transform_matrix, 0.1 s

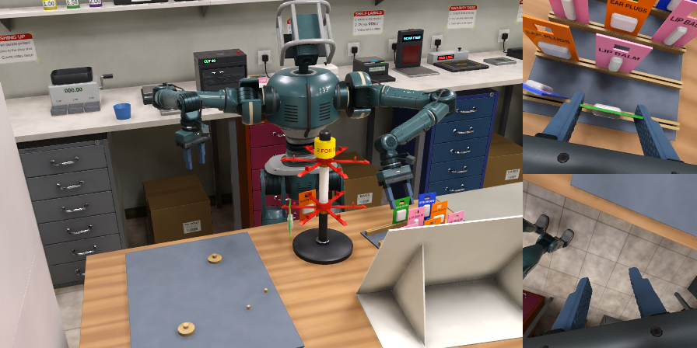R 379 -422 248, -1 1 -100, 70 -72 -1, 46. L 488 257 96, 51 16 -85, 30 -95 0, 62. Base. Camera 1918 -321 907, -90 7 -42, 9 100 -3
right matrix: 0.716 0.699 -0.008 0.379 0.699 -0.715 0.007 -0.422 -0.001 -0.011 -1.000 0.248; gripper: 0.046
left matrix: 0.808 0.302 0.506 0.488 0.256 -0.953 0.161 0.257 0.531 -0.001 -0.848 0.096; gripper: 0.062
base: 0.000 0.000 0.000

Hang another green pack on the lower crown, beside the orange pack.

right matrix: 0.715 0.699 -0.008 0.379 0.699 -0.715 0.007 -0.423 -0.001 -0.011 -1.000 0.248
left matrix: 0.808 0.302 0.505 0.488 0.256 -0.953 0.161 0.257 0.530 -0.001 -0.848 0.102; gripper: 0.060
